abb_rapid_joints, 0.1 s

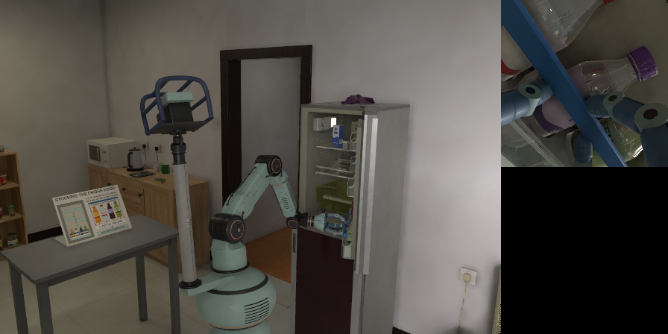R joints 75 47 108 -111 74 -140, -95 -627 1045, -76 -65 -2, -57 64 52, 42, tips 0 -38 147, 9 5 144, -34 18 147. Torso joints 290. Base. Camera -1460 849 1761, 81 -55 -21, -56 -83 0
MoveAbsJ [74.9,47.3,108.0,-111.4,73.8,-139.7], vmax, fine, tool0;
g_MoveTo 42.1;
Set_thumb [0.0,-38.3,147.0];
Set_index [8.7,5.2,144.3];
Set_middle [-34.2,18.0,146.8];
Set_torso [289.7];
Set_base [0.0,0.0,0.0];

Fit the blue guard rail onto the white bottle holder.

MoveAbsJ [74.9,47.2,108.0,-111.3,73.7,-139.8], vmax, fine, tool0;
g_MoveTo 27.3;
Set_thumb [0.0,-37.8,146.7];
Set_index [3.5,2.1,141.3];
Set_middle [-32.1,19.5,146.4];
Set_base [0.2,0.0,0.0];
